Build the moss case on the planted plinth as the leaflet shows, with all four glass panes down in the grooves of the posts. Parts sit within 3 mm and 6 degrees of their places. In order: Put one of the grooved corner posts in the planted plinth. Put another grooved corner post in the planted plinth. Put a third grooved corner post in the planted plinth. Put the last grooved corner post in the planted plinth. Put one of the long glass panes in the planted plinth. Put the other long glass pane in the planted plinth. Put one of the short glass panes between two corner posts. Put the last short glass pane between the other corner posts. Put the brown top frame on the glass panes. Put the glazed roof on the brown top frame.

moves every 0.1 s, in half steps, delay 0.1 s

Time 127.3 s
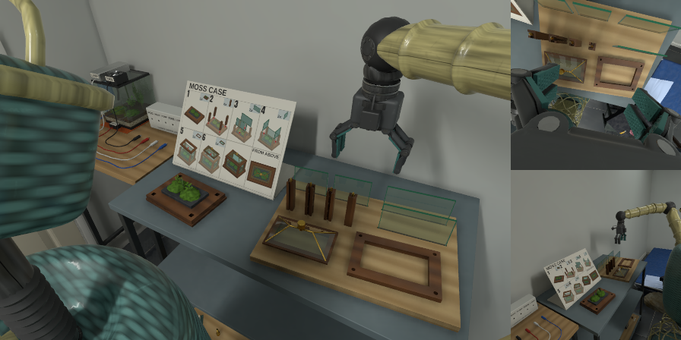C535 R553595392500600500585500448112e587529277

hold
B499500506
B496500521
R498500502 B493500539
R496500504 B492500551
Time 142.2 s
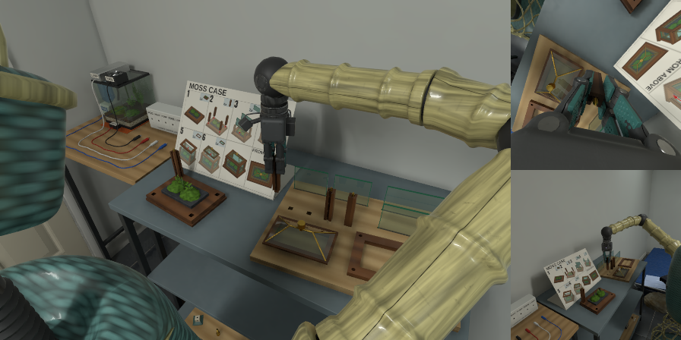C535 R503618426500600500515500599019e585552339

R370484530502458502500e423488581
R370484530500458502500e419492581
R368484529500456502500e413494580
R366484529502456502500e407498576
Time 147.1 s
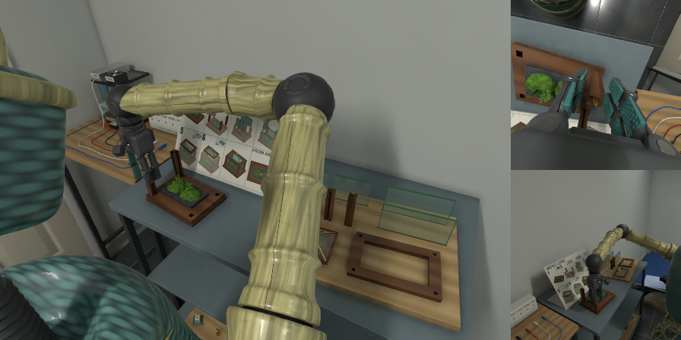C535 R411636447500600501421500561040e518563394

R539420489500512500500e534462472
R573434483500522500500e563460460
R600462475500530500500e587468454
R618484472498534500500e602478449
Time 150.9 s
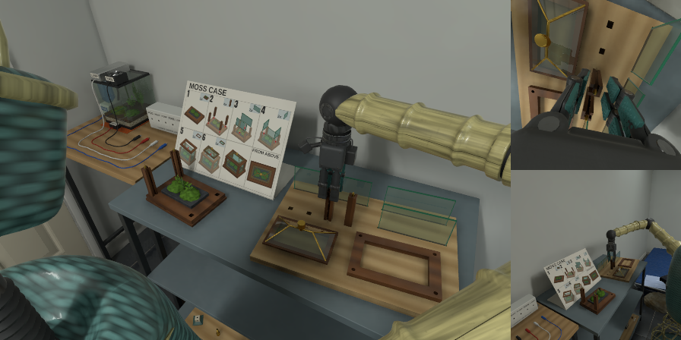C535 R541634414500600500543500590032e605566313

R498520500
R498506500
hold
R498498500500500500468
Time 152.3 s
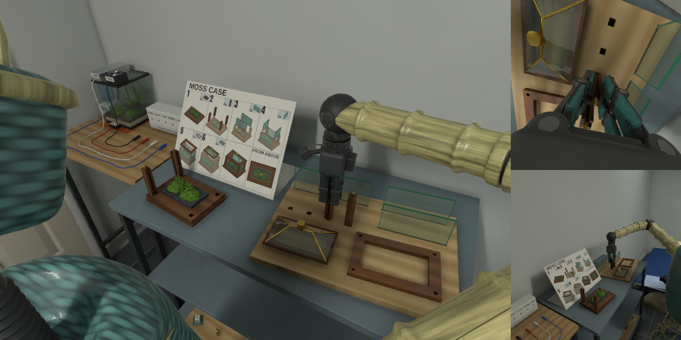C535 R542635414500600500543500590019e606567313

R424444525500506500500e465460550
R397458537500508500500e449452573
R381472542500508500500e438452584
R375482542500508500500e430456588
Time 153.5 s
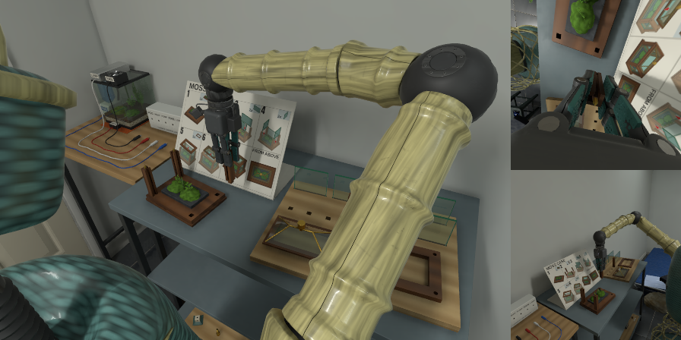C535 R474619438500600500558500582019e562544359

R451520519502504500500e462504532
R479516509
R496506502
hold
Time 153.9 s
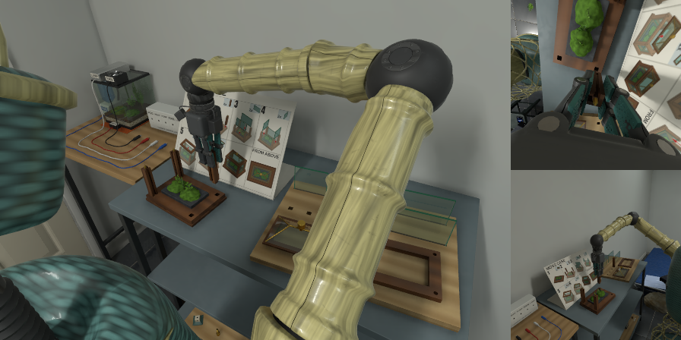C535 R462622443500600500560500580019e552544367

hold
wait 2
R502500500
hold
hold
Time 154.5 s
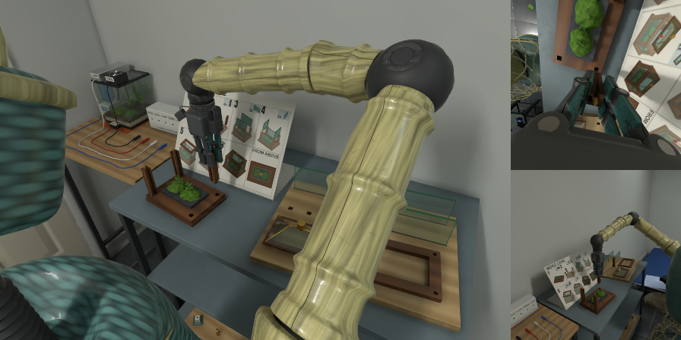C535 R462623443500600500560500580019e552544367

hold
R500514502500502500500
R500528502
R500540502
R500542500e505520512
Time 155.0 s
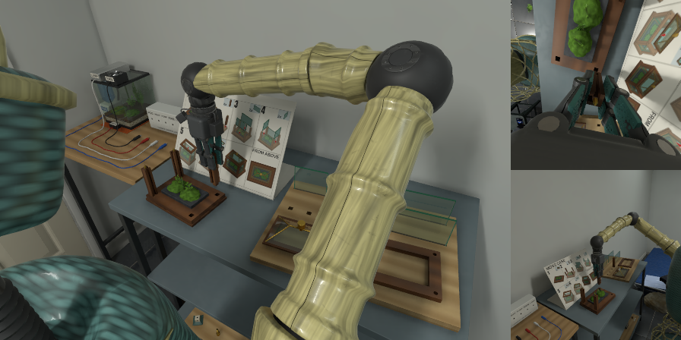C535 R462626443500600500561500579019e552545367

R500534500
R500526500
R498520500
R498516500
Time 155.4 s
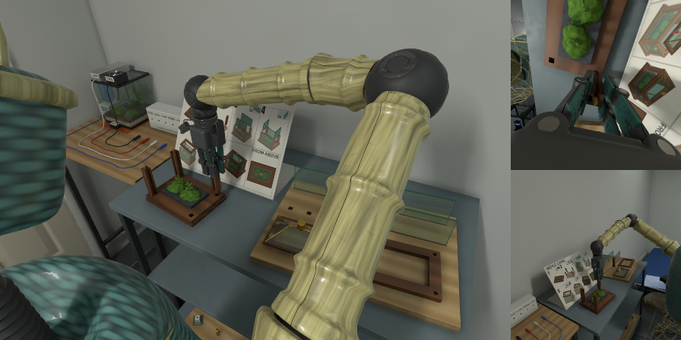C535 R462633443500600500561500579019e553548370

R500516500
R500514498
R500508500
R500502500
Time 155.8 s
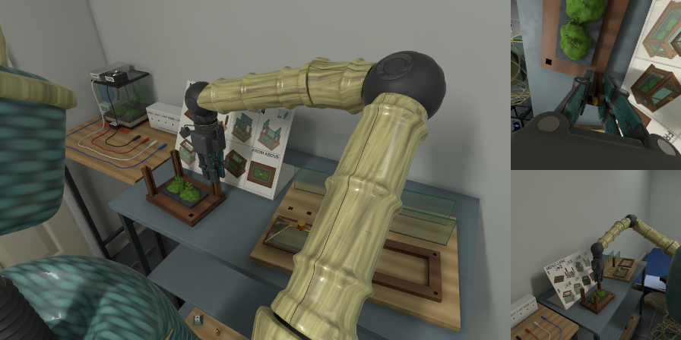C535 R462637443500600500561500579019e553549370

hold
hold
R500500500500500500521
hold
hold
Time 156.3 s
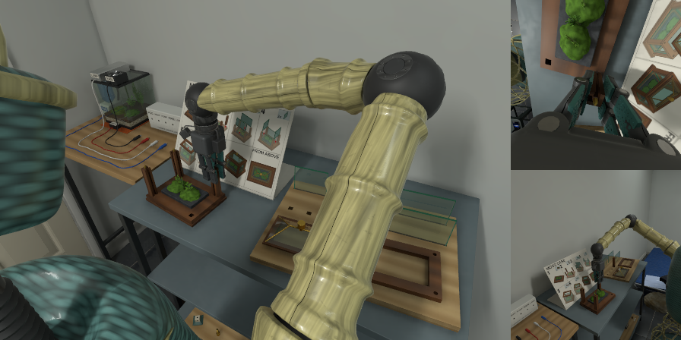C535 R462637443500600500561500579020e553549371

hold
R500482500
R500452500e501486488
R514428493500498500500e516478473
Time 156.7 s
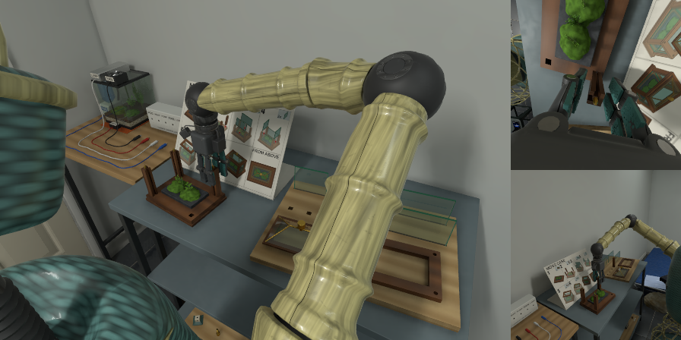C535 R462636443500600500561500579040e553548370

R545422483500496500500e537476456
R578436471500496500500e562484438
R605464461500494500500e581500429
R619488456498492500510e591512424
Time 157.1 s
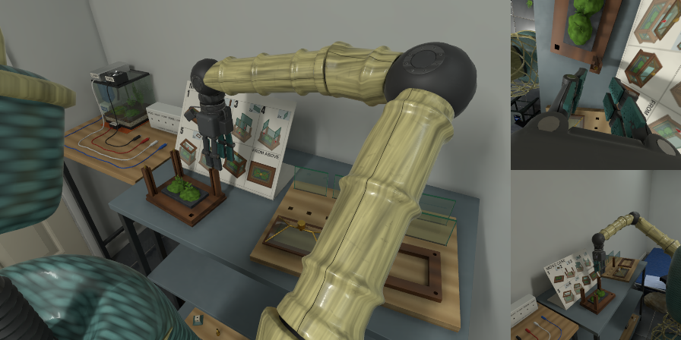C535 R471621440500600501559500580040e560544361

R623498454498492500500e593520420
R623500454500492500500e590526418
R625502452500492498500e586530413
R625502452498492498500e580532411
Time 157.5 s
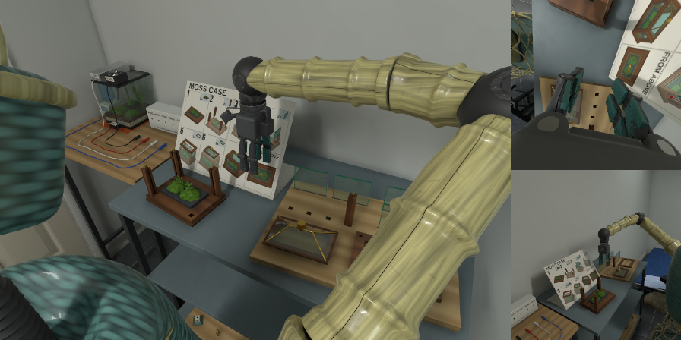C535 R497619430499600501555500584050e580548343

R625502454498492498500e572536411
R625502454498492498500e568538408
R623504454498492500500e562542408
R621506454498492500500e556544409
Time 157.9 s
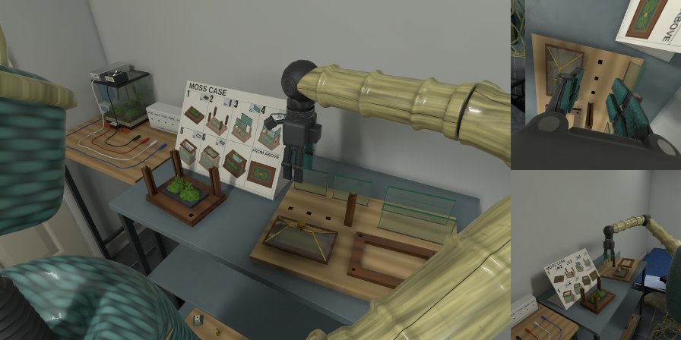C535 R524619419500600501549500587050e597556323

R617508456498492498500e550546413
R601512465500492498500e539542428
R572520475e527534450
R541520485
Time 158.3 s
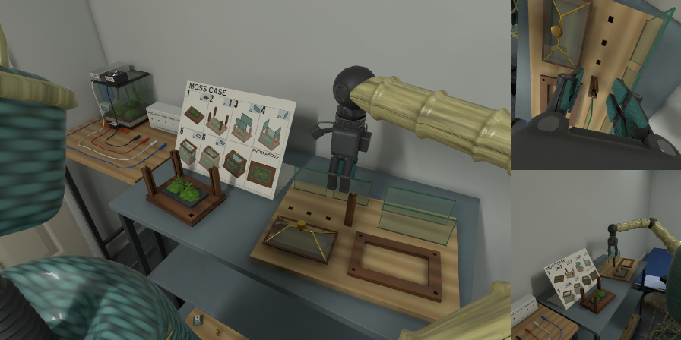C535 R549621410499600501544500590050e607566304

R514510493498498498500
hold
R498498502500500498500
R500500502
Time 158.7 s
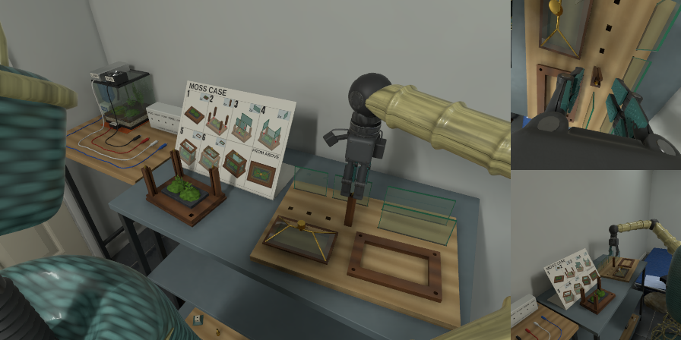C535 R554624407499600500543500590050e609569301

hold
R500508500
R498522502500496500500
R498538502500496500482
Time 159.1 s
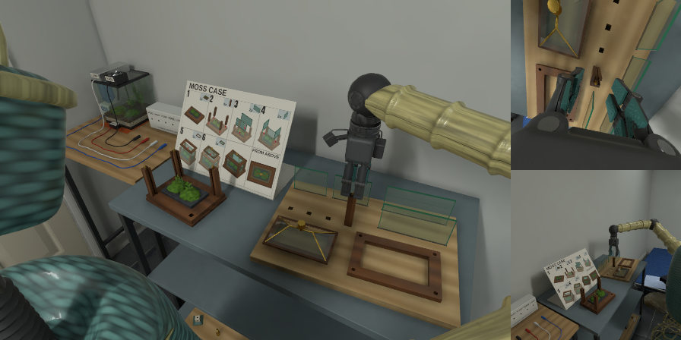C535 R554624408500600500543500590050e609569301

R498550502
R500552500e508522505
R500544500e508522503
R498530500
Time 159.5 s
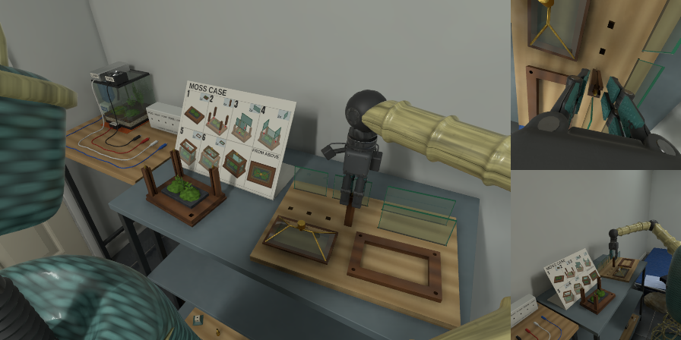C535 R554633408500600500542500591032e610572302

R498512498
hold
hold
R500500500500500500468
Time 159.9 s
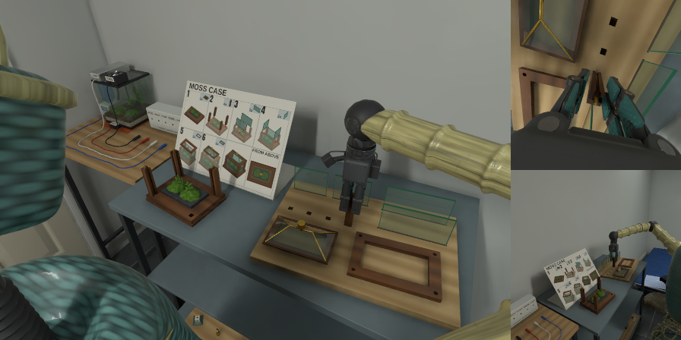C535 R554638408500600500542500591032e611574302

hold
hold
hold
hold
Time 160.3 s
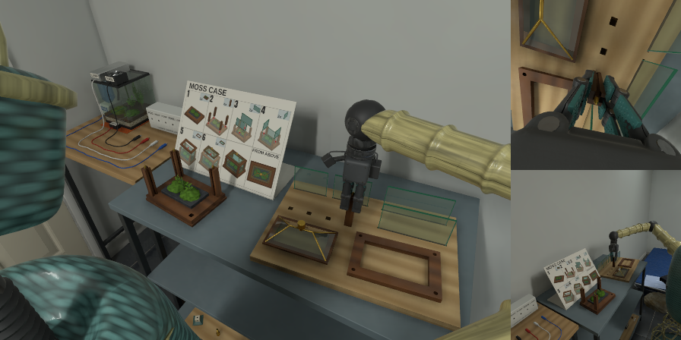C535 R554638408500600500541500591019e611574302

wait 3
R498498502
hold
hold
R498500500
hold
R498496500
R498474500
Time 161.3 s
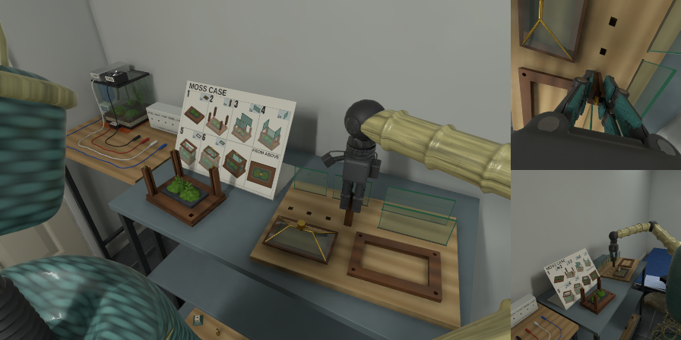C535 R554638408500600500542500591019e611573302

R492450499
R460440503500502500500
R423444509500504500500e473458538
R393460513498506500500e466456558
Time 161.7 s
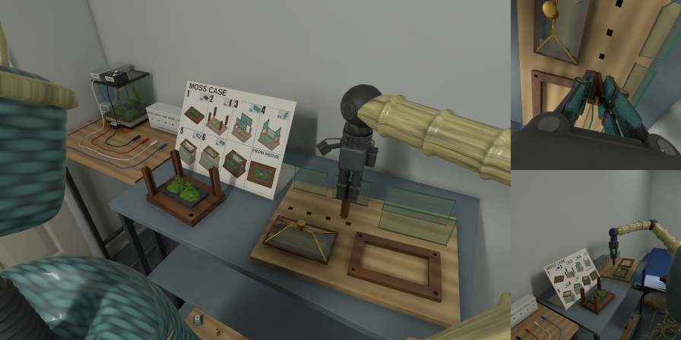C535 R549628408500600501543500591019e609569303

R379476514500508500500e459454567
R375484514500508500500e453452573
R373488514500508502500e447452575
R371492514500508502500e443454574
